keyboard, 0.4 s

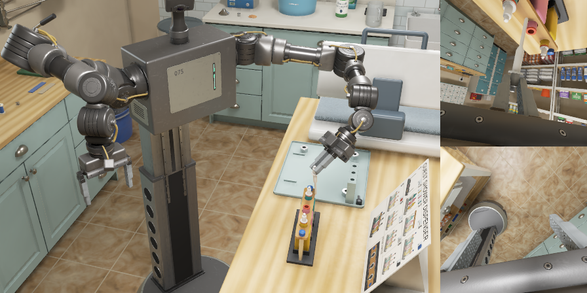R -314 823 1102, 0 100 0, -80 0 -60, 110. L 284 968 1395, -70 61 -37, 47 0 -88, 12. Base. Camera 1230, -1 53 85, 100 3 0

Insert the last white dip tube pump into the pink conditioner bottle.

L> a17 r4 s25 k2 q2 j4 x12
